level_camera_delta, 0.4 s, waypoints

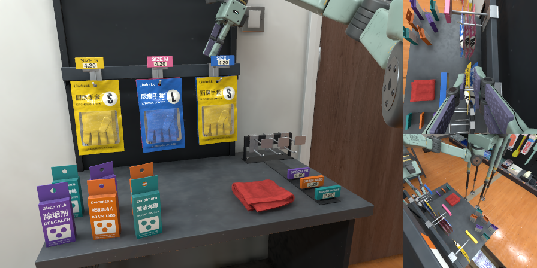R 35 -22 860, -44 90 -1, -24 -11 96, 14. Base. Camera 1056, 0 26 97, 100 2 0

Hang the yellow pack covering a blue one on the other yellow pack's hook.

R581505520499500500500 B500500500
